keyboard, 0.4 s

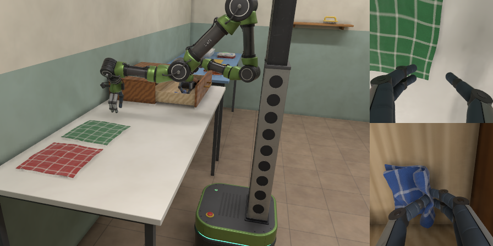R 19 587 2011, -7 100 2, 97 7 -23, 0, tips 0 -9 146, 12 5 147, -12 6 147. L -340 541 1558, -1 100 0, 23 0 97, 57, tips 0 37 146, 12 -36 147, -12 -37 147. Base. Camera 642, 1 37 93, 100 -3 0

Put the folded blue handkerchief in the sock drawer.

R> d2 f3 l1
